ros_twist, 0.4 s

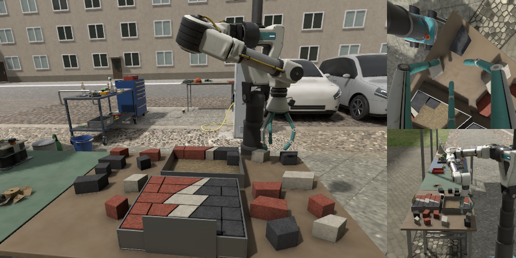R 335 -117 85, 0 0 -100, 95 -32 0, 73, tips 0 -43 200, 37 22 199, -37 21 200. Base. Camera 1026 -657 404, -92 26 -28, 28 96 -2

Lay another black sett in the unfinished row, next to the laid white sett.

twist: {linear: {x: 0.023, y: 0.126, z: -0.035}, angular: {x: 0.02, y: 0.00, z: 0.85}}
gripper: {position: 0.073}
thumb: {thumb_x: 0.000, thumb_y: 0.000, thumb_z: 0.000}
index: {index_x: 0.000, index_y: 0.000, index_z: 0.000}
middle: {middle_x: 0.000, middle_y: 0.000, middle_z: 0.000}
cmd_vel: {linear: {x: 0.000, y: 0.000}, angular: {z: 0.000}}
